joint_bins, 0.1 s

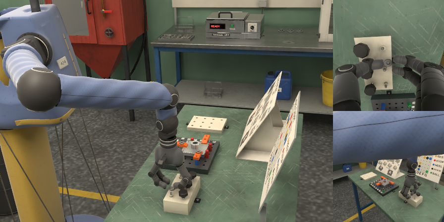R joints 106 61 -121 111 -72 1 -25, 665 -448 67, -1 -1 -100, -96 30 1, 20, tips 0 -22 159, 15 20 160, -15 20 159. Torso joints 748. Base. Camera 871 -1678 945, -15 90 -42, 99 14 -6

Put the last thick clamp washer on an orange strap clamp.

127 128 128 128 129 127 128 33 128 128 128 128 128 128 128 128 128 128 128 128 128
